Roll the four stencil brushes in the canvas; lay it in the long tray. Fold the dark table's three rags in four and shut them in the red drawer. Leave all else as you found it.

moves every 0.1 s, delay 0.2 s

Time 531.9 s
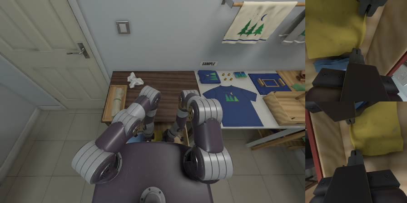C558 R520736304453583468497534594003e547619330 L494738303497594466503466406002e499614329 E500557

R499493503501500500500 L500494503502500500500
R500489506503500500500 L499489506504500500500
R500486508505500500500 L499486508504500500500
R499484511505500500500 L499484510505500500500
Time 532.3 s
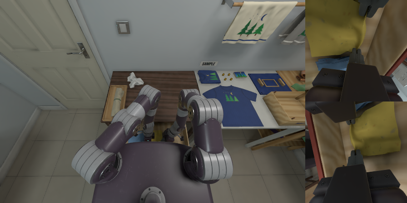C558 R520734305453583469497533594003e546618330 L494736304497594467503467406002e499613329 E500557

R499484510504499500500 L499485509505500500500
R499488508504499500500 L499488507504500500500
R500491505 L499491505
L500495502501500500500
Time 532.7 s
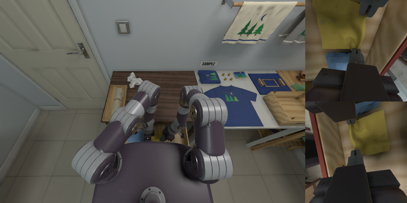C558 R520728310454585475497526596003e547611330 L494730309497596474503474404002e499606329 E500557

hold
hold
hold
hold
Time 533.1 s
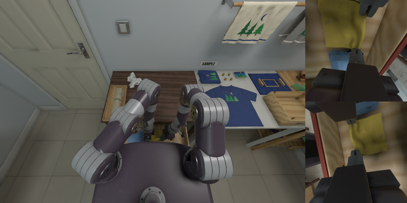C558 R520727310453585476496525597003e547608329 L494729310497597475503475403002e499603329 E500557

R499499499501500500500
L499500498
hold
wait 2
R500501498499500500500 L499501497
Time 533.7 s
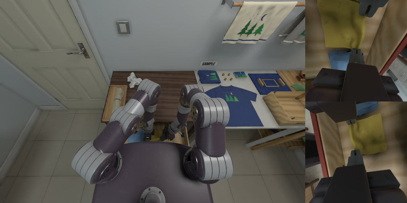C558 R519727311453585477496524597003e547608329 L494729309497597475503475403002e499604329 E500557

R500504496498500500500 L499504495499500500500
R499508493497500500500 L499508492498500500500
R499510490497500500500 L500510490496500500500
R500512488496500500500 L500512489496500500500
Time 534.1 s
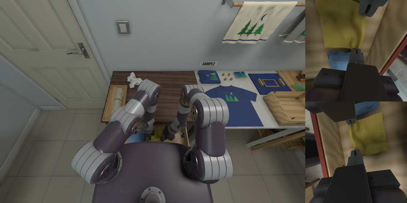C558 R520728310453585475496526597003e547609329 L494730309496597474503474403002e499605329 E500557

R500512488496500500500 L499512488496500500500
R500512490497500500500 L499511489496500500500
R500510491497500499500 L500509491497500499500
R500507493 L500507493498500499500
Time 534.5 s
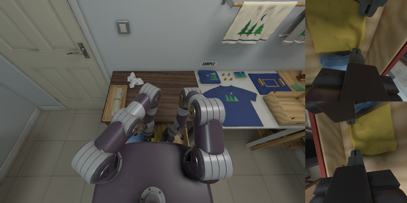C558 R520732306453584471496531595003e547615330 L494734305496595470503470405002e500611329 E500557

R499504496499500500500 L499505496
L499502498499500500500
hold
hold
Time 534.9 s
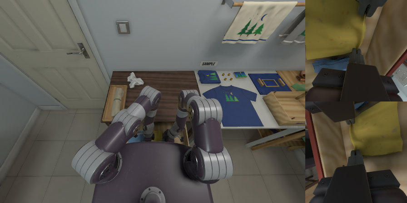C558 R520736303454583468497534594003e546619330 L494738302497594466502466406002e500615328 E500557

hold
R500499497500500500510 L500499497500500500510
R500498496500500500511 L500498495500500500513
R500497495 L499498495
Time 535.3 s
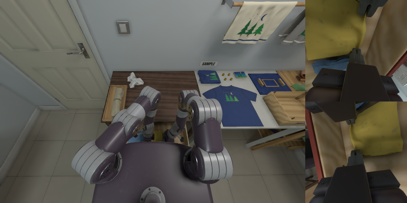C558 R520736303453583468497534594003e546620330 L494738302497594465502465406002e500615329 E500557

R499497495500500500508 L499498495500500500507
R499498495 L499498494
R500498495 L500498494
R500497494 L500497494
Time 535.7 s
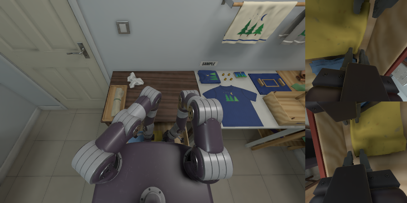C558 R520736302453583468497534594022e546619329 L494738301497594465502465406022e500615328 E500557

R500496493 L499496493
R499494493 L499494492
R499492493 L499491493
R499487495 L499487495
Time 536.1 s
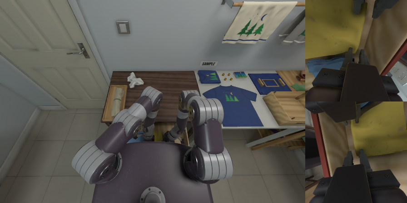C558 R520735299453583468497534594022e546618329 L494737298497594465503465406022e502614327 E500557

R500482498 L500483498
R500475505 L500475503
R499468510 L499468509
R499462514 L498462513
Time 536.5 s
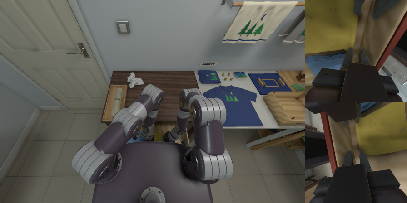C558 R520730298453583468497534594022e546613328 L494732297497594465503465406022e503609327 E500557

R499459516 L498460515
R499462517 L498463516
R499469516 L498469515
R500482510e501482498 L498482509
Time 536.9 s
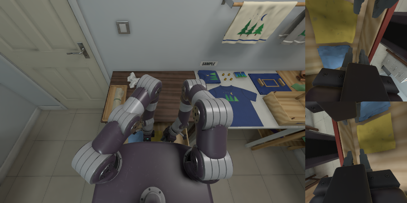C558 R520717302454583469497534594022e546598330 L494719301497594465502465406022e499593327 E500557

R500493504 L499493503
hold
hold
R499499499
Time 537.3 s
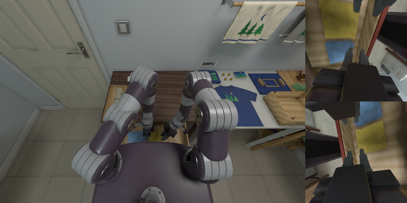C558 R520706308454583468497534594022e547589329 L494708307497594465502465406022e495585327 E500557

hold
L499498500501499499500
L499496502503498497500
L498494504505496495504
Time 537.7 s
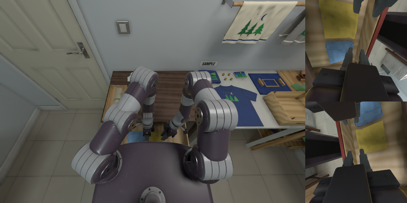C558 R520706308453582468497535594022e547589329 L494708307497594465503465406022e495585327 E500557

L497491506506494494500
L495489507507493493503
L494488509509492492500
L493487510510492492500
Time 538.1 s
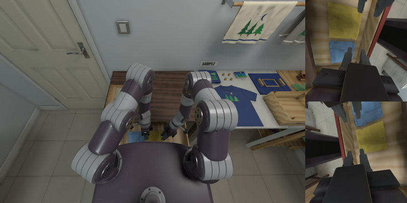C558 R520706308453582468497535594022e547589329 L493705309506596472507472404028e492581328 E500557

L492487512511491492500
L492487512511490493500
L491490513511489495500
L490492513511488498503
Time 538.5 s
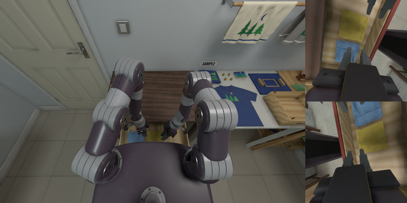C558 R520706308453582468497535594022e547589329 L490700313519597488517484403028e483575329 E500557

L489494513510486500500
L489494512510486500500
L489495513510486501500
L488495512510486501500
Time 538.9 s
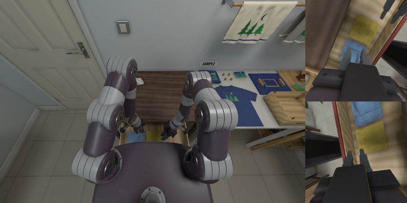C558 R520706308453582468497535594022e547589329 L486697319522597506534498406028e477573329 E500557

L488494512510485501500
L488494512510485501500
L488495513510486501500
L488495514509486500500
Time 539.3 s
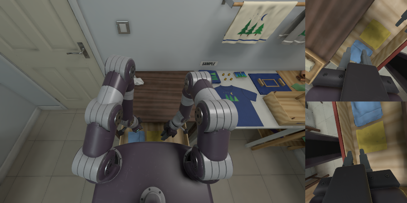C558 R520706308453582468497535594022e547589329 L481695324518595524553511416031e475573329 E500557

L489494517507485499500
L490493520506485497500
L491492524505484496500
L491492527503484495500
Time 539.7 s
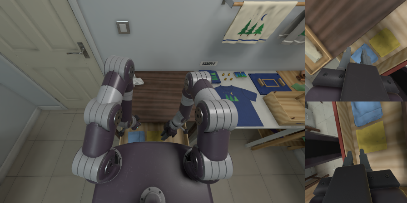C558 R520706308453582468497535594022e547589329 L475693331511592538569520431031e474574330 E500557

L491492529502484494500
L491492529502485493500
L491492529502485493500
L491492529502484494500
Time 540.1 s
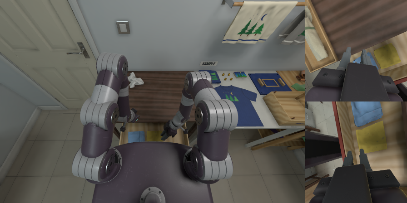C558 R520706308453582468497535594022e547589329 L472690341509590544583517447031e469571329 E500557

L491492529502484494500
L491491529502484494500
L491491528502485494500
L491492529502485494500
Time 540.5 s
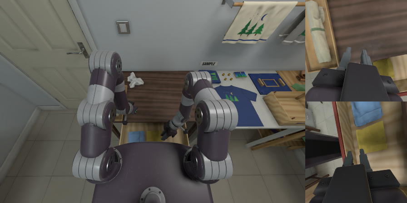C558 R520706308453582468497535594022e547589329 L467687355506587548595509471031e464568328 E500557

L492493532502486494500
L493494535501489495500
L495495540500493498500
L496497545500495499500
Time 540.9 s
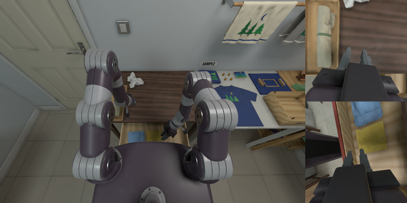C558 R520706308453582468497535594022e547589329 L464685368503586552600501491031e462566328 E500557

L498498548
L498499548499499500500
L499499547
L499498543499499500500
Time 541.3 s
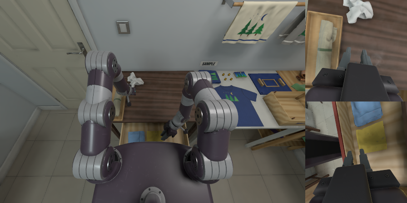C558 R520706308453582468497535594022e547589329 L462684387502586551600499497031e460569330 E500557

L499498533
L499498523
L499498511
L500499503
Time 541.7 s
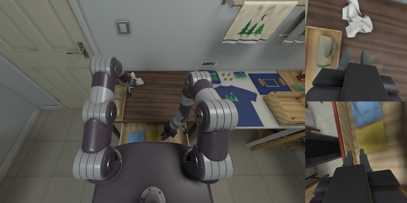C558 R520706308453582468497535594022e547589329 L461684404501587549600499499031e459577334 E500557

Le500504498
Le500504498
L500499499500500500500
hold
L500500500
L498504503501500500500
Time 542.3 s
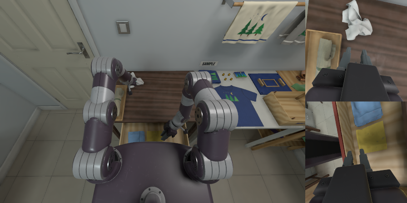C558 R520706308453582468497535594022e547589329 L461684406501587550600500499031e459579334 E500557

L496509509502499500500
L493516516504499500500
L491522522506499500500
L490526524507498500500
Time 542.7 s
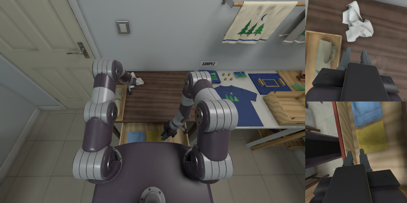C558 R520706308453582468497535594022e547589329 L459687409501586551600500500031e459581336 E500557

L490527525506498500500
L492524520505498500500
L495521514504499500500
L497517509
